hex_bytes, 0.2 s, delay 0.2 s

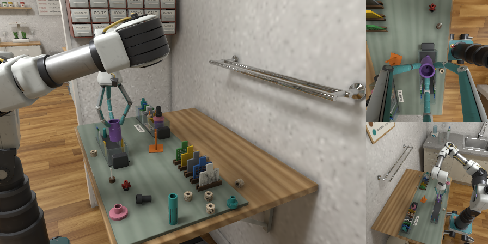R -254 383 942, 0 100 0, -100 0 7, 37, tips 0 -25 198, 22 13 199, -22 13 199. Base. Camera 1332, 0 38 93, 100 0 0

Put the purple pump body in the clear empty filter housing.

8187FD8CF7F4808801DF0800800800800800800800800800800800800
